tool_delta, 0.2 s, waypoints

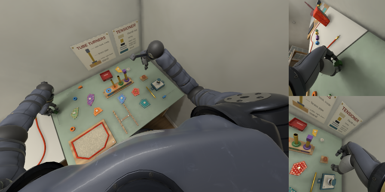R 1 487 459, 0 100 0, -33 0 94, 20, tips 15 23 124, 15 71 126, 6 43 74, -10 40 66, -22 39 59. L -650 680 203, 8 99 -11, 81 0 59, 5, tips 15 -32 124, 16 -61 126, 6 -44 70, -10 -40 62, -21 -39 55. Base. Camera 1500, 0 90 43, 100 0 0

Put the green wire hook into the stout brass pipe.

R501501500500500500501t500501500i500500500m500500500r500500500l500500500 L498500482499500501495t501488496i502511496m500500497r500500497l501500500 B500500499
